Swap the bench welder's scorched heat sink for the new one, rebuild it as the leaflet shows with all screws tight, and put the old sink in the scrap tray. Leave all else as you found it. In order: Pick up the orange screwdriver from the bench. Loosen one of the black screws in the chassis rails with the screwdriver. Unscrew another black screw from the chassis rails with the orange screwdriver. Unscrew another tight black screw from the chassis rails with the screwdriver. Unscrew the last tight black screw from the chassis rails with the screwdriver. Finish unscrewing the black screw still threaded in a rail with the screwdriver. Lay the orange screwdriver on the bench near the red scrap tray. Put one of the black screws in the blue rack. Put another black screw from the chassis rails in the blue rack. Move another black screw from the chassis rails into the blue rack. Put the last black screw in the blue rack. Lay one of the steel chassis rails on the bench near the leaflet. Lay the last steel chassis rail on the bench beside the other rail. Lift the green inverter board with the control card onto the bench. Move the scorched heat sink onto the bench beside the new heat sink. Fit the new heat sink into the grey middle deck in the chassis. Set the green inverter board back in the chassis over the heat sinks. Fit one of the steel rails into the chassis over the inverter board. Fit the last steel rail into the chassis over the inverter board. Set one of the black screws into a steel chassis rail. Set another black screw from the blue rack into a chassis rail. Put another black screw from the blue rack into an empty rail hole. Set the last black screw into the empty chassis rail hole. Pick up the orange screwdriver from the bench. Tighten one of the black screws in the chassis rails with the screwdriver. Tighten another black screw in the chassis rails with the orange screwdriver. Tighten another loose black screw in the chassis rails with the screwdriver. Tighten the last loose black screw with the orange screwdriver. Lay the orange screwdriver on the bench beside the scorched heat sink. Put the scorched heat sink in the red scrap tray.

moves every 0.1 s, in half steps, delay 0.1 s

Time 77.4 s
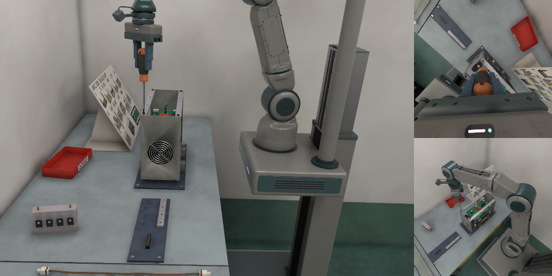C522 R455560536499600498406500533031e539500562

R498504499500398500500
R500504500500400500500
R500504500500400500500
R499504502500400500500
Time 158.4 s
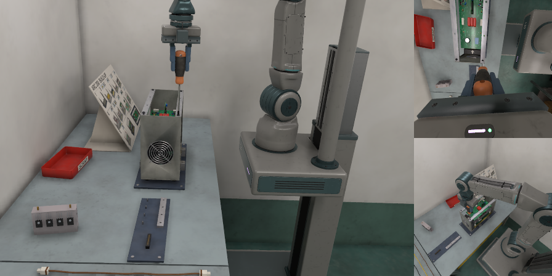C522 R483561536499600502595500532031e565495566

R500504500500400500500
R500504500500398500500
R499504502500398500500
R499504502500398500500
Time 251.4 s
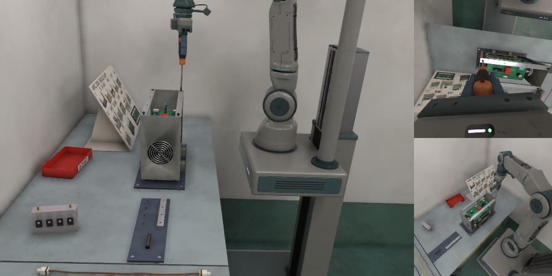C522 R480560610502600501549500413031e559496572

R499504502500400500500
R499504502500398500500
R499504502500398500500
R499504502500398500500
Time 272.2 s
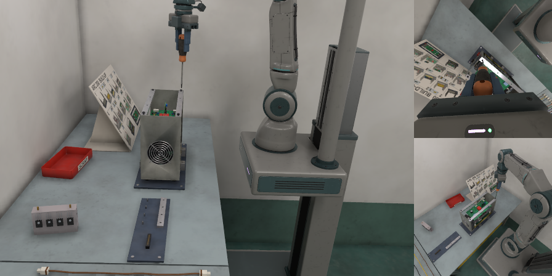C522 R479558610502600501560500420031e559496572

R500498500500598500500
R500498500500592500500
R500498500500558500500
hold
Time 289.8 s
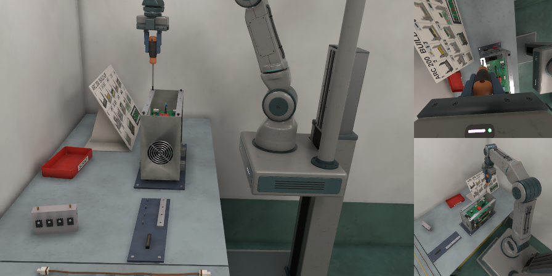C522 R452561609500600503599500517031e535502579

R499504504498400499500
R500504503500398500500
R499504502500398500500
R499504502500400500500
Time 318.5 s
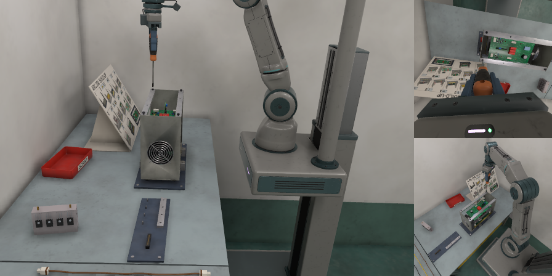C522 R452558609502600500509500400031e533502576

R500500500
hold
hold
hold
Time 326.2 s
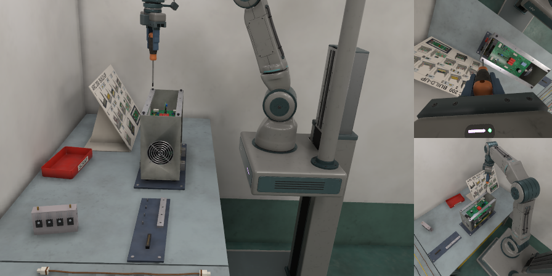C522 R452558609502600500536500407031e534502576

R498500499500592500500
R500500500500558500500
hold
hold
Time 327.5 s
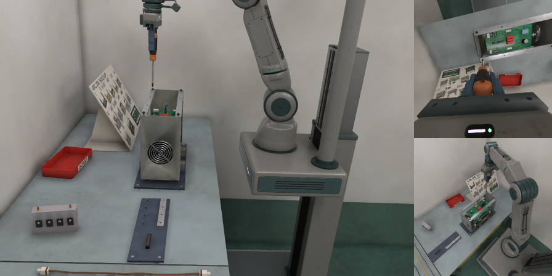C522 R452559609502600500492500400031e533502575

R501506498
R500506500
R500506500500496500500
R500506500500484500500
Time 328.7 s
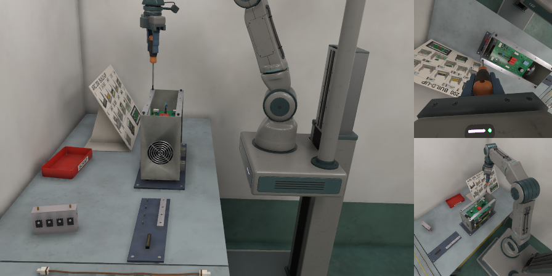C522 R452560609501600502571501430031e535502578

R502504501500400500500
R500504500500400500500
R500504500500400500500
R499504502500398497500
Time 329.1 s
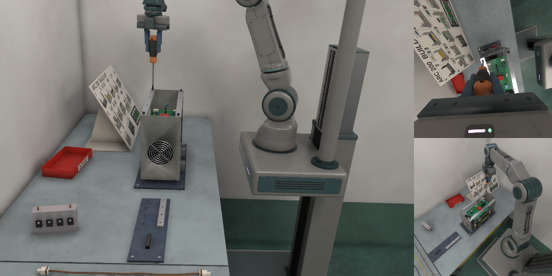C522 R453560609500600502600501498031e536502579

R499502502500398500500
R499502502500400500500
R500502500500400500500
R499502502500398500500
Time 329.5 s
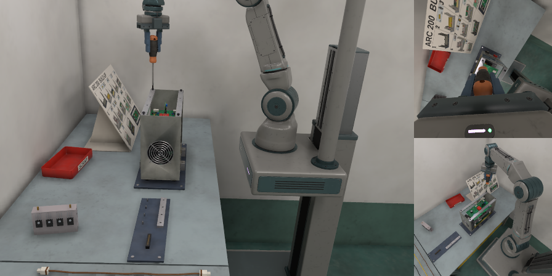C522 R453560609498600502574500567031e536502581

R499502502500398500500
R499502502500400500500
R498502499500400500500
R498502499500400500500
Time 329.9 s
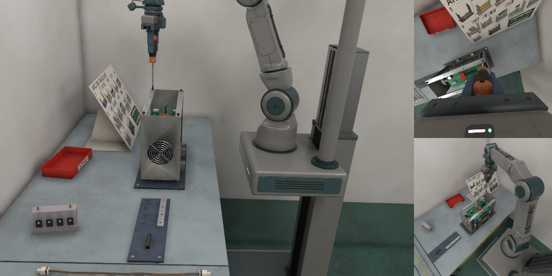C522 R453560609498600500507500600031e536502583

R498502499500400500500
R497502500500398500500
R497504500500398500500
R497504500499400502500
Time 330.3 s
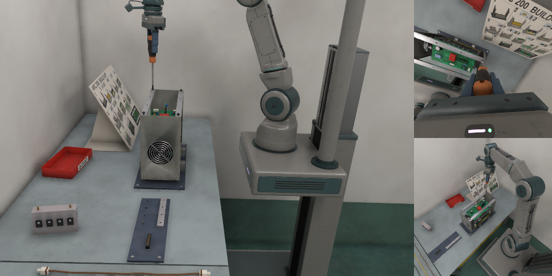C522 R453560610499600499436500577031e536502585

R498504499499400502500
R497504498500400500500e507502515
R497504498500406500500
R498504499499440502500
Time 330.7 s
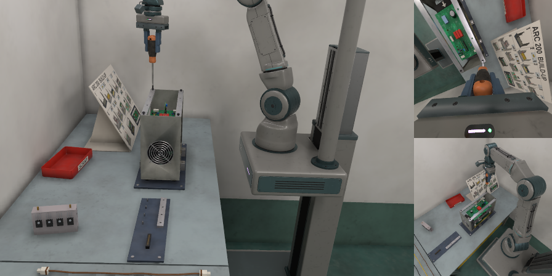C522 R452560609501600499400501505031e537503587

hold
hold
hold
R499498502
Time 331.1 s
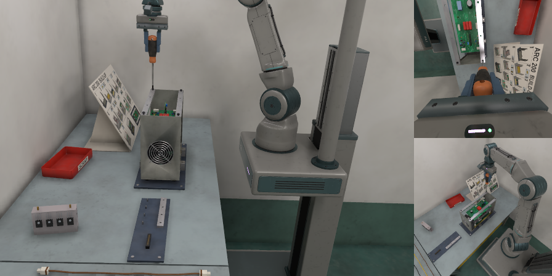C522 R452560609501600499400500496031e537503587

R499492502
R500488500
R503486500499506502500
R502490501500542500500
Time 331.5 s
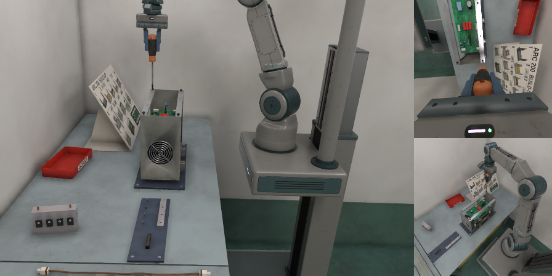C522 R452558609500600498400500497031e538502587

R499496502500580500500
R498500499500594500500
R500500500500596500500
R502500501500598500500
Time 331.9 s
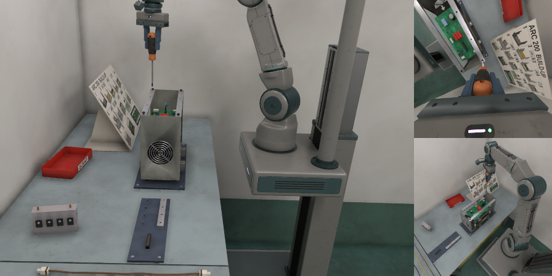C522 R452558610499600498414500551031e537502585

R500500500500598500500
R500498500500598500500
R502498501500598500500
R502500501498598499500
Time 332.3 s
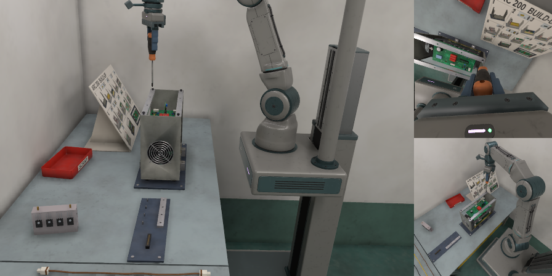C522 R452557609498600500471499596031e536502583

R501502498498598499500
R500502497500598500500
R500500500500598500500
R500498500500600500500
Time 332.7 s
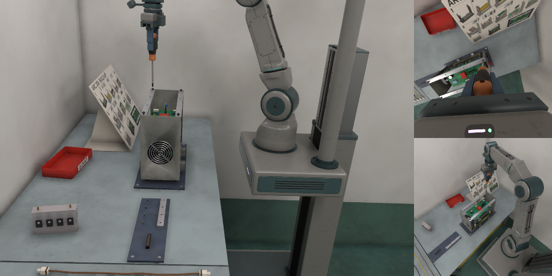C522 R453558609498600501551500586031e536502581

R500500500500600500500
R500500500500598500500
R500498500500598500500
R500498500500598500500
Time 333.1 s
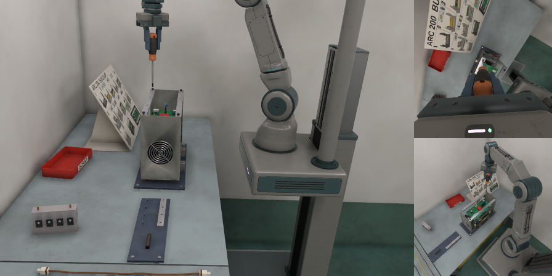C522 R452558609500600502596500528031e535502580

R500498500500598500500
R500498500500598500500
R500500500500598500500
R501500498500598500500e501500498
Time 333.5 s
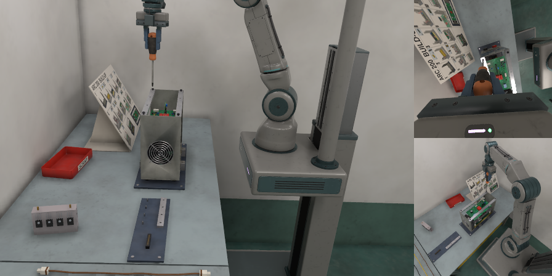C522 R452557609501600502593500464031e534502578

R503498500500598500500
R502498501500598500500
R501500498500598500500
R498500499500598500500
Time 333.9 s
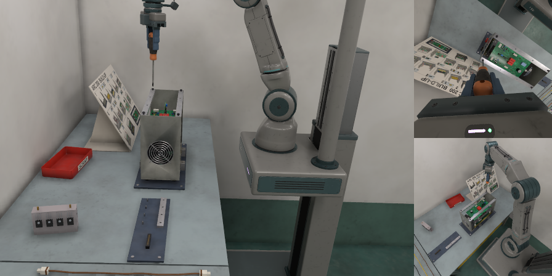C522 R452557609502600500545500410031e534502577

R500498500500592500500
R500500500500558500500
hold
hold
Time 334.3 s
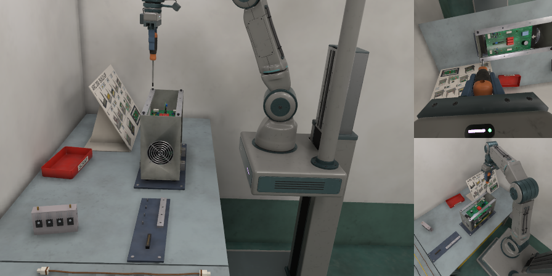C522 R452558609502600499493499400031e534502576

R500498500500500500500
hold
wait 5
R502504501
R502508501
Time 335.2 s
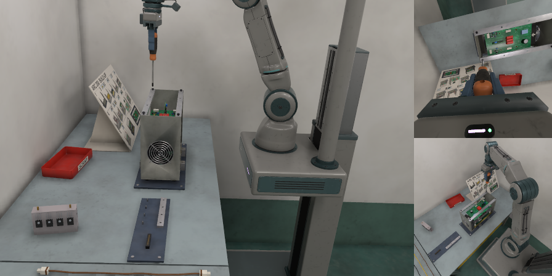C522 R452558609502600499493500400031e534502576

R502508501
R500508500
R500508500
R500506500500498500500
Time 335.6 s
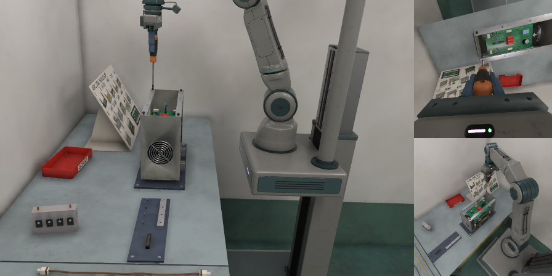C522 R452560609502600500493500400031e534502576

R500504500500486500500
R500502500500472500500
R500502500500464500500
R500504500500458500500
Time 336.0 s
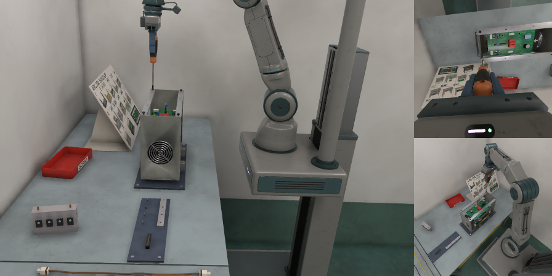C522 R452560609502600500510500401031e534502576

R500504500500434500500
R500504500500408500500
R498504499501396498500
R497504500500394500500
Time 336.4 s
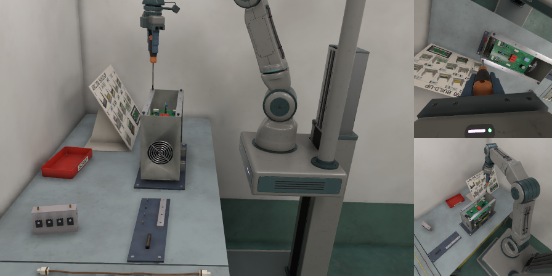C522 R452560609501600502566500425031e534502577

R499504502498394499500
R499504502498394499500
R500504500500392500500
R498504499500392500500
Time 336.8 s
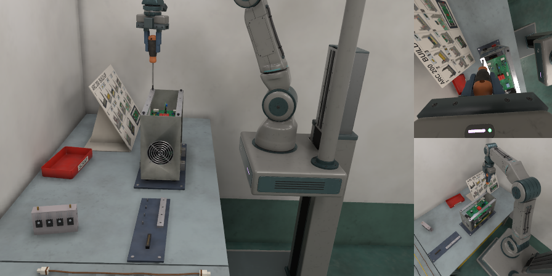C522 R452560609500600502600500494031e535502579

R499504502500394500500
R499504502500402500500
R499504502499438502500
R497504500500476500500
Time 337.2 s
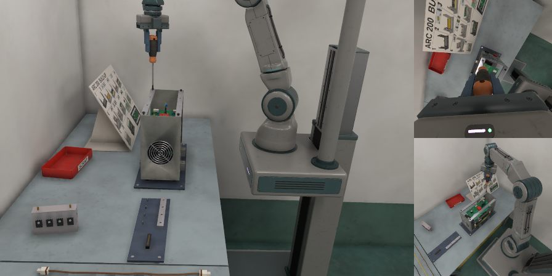C522 R453560609499600502582500557031e535502580

R497504500
hold
R499504502499496502500
R499504502499476502500
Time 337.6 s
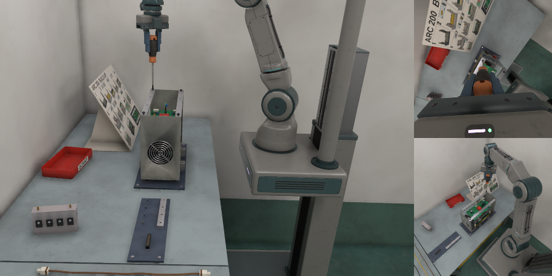C522 R452560609499600502581500559031e535502580

R498504499500456500500
R498504499500446500500
R500504500500446500500
R500504500499466502500
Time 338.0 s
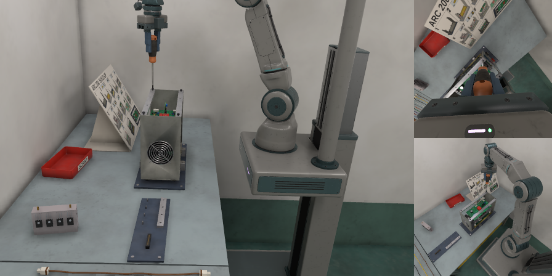C522 R453560609499600501552500585031e535502581

hold
R498504499500498500500
hold
R499504502500496500500
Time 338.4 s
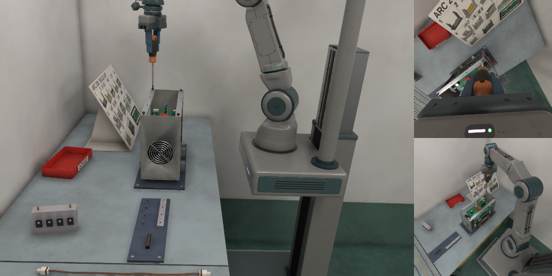C522 R453560609499600501550499587031e536502581

R500504500499476502500
R500504500500454500500e505500511
R498502499500444500500
R497502500498446499500
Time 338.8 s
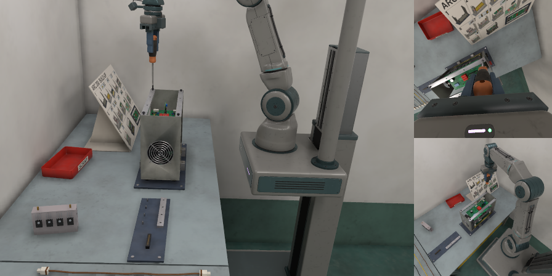C522 R453560609498600501519500598031e536502583

R499502502500466500500
R500502500
hold
hold
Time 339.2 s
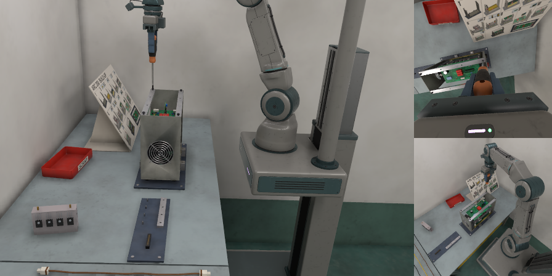C522 R453560609498600501509500600031e536502583

R500502500500476500500
R500502500499452502500
R500502500499444502500
R498502499500448500500
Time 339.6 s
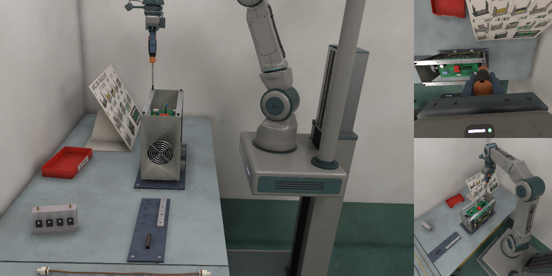C522 R453560609498600500481500598031e537502584

R498502499500466500500
hold
hold
hold
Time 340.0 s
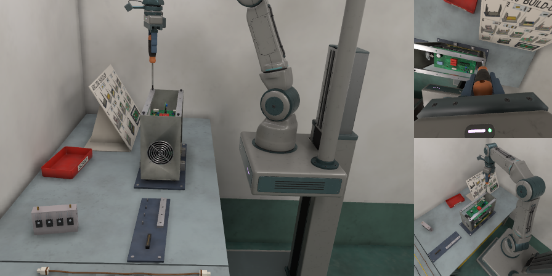C522 R453560609498600500467500594031e537502584

R498502499500476500500
R498502499500452500500
R500504500500444500500
R500504500498448499500
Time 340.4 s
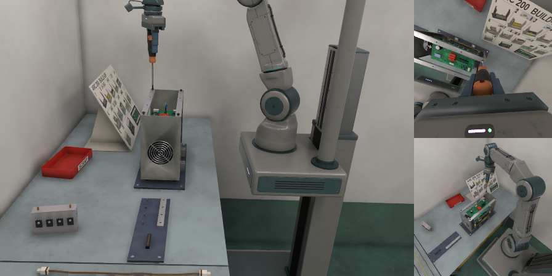C522 R453560609498600500442499581031e537502584

R500504500498468499500
R500504500500488500500
hold
hold
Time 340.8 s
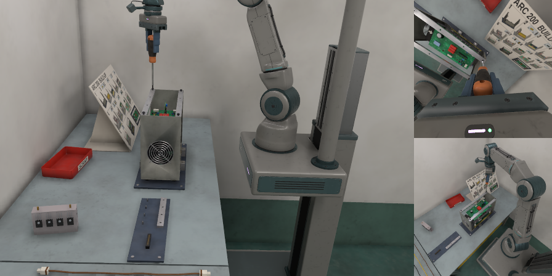C522 R453560609498600499431499572031e537502585

R499504502498476499500
R500504500498452499500
R500504500500444500500
R500504500500448500500
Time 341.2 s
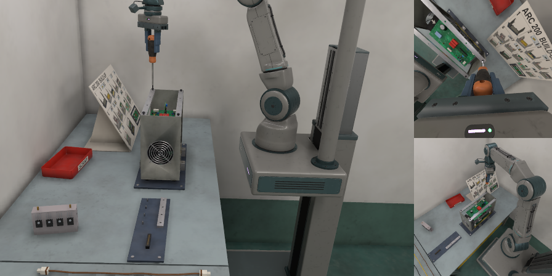C522 R453560609499600499413500550031e537502585

R500504500500466500500
hold
hold
R499504502498476499500
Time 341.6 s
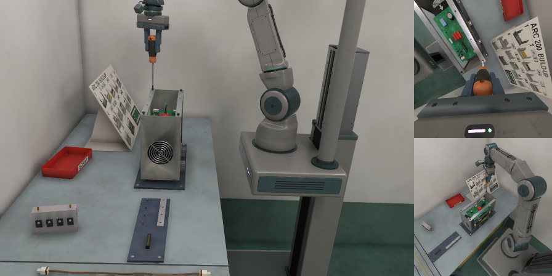C522 R453560609499600499407499536031e537502586

R499502502498454499500
R500504500500444500500
R500504500500446500500
R500504500500466500500
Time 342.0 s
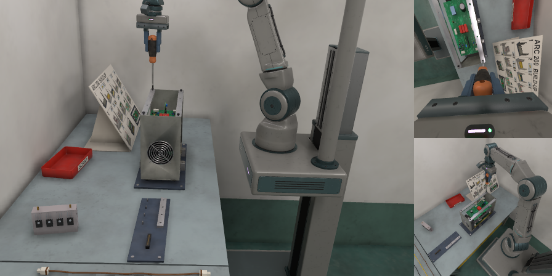C522 R452560609500600498400500499031e537503587

hold
hold
R500504500500476500500
R499504502500454500500
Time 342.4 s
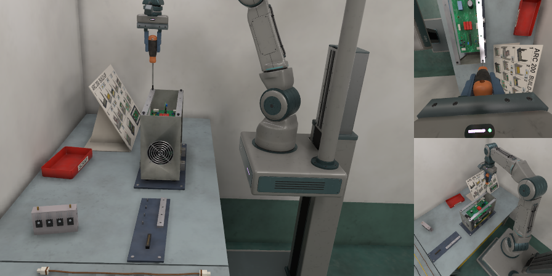C522 R452560610500600498401500487031e538503587

R499504502500444500500
R499504502500448500500
R499504502500466500500
hold
